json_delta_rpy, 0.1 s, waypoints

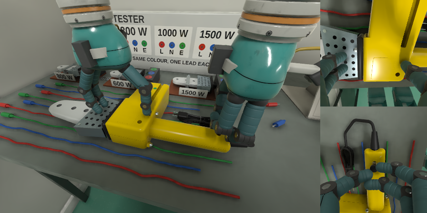R 362 -49 75, 6 1 -100, -100 -2 -6, 0, tips 0 -10 134, 12 12 135, -12 -7 125. L 365 146 77, 1 -8 -100, 0 -100 8, 91, tips 0 55 145, 12 -53 147, -12 -53 147. Base. Head 14 40. Camera 190 20 245, 75 18 -64, 23 -97 0

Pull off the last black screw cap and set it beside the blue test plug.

{"right": {"position": {"x": 14.4, "y": -17.1, "z": 10.0}, "rotation": {"roll": 0.0, "pitch": 0.1, "yaw": 0.0}, "grip": 0.01, "thumb": {"thumb_x": 0.0, "thumb_y": 12.1, "thumb_z": -8.0}, "index": {"index_x": 0.0, "index_y": -19.6, "index_z": -13.5}, "middle": {"middle_x": 0.0, "middle_y": 1.9, "middle_z": 2.2}}, "left": {"position": {"x": -4.3, "y": 3.4, "z": -15.1}, "rotation": {"roll": 4.1, "pitch": 1.0, "yaw": 0.0}, "grip": 0.60, "thumb": {"thumb_x": 0.0, "thumb_y": -7.5, "thumb_z": 1.8}, "index": {"index_x": 0.0, "index_y": -0.4, "index_z": 0.0}, "middle": {"middle_x": 0.0, "middle_y": -0.4, "middle_z": 0.0}}, "base": {"forward": -0.6, "left": 0.2, "turn_left": 0.0}, "head": {"pan": -0.6, "tilt": -0.1}}
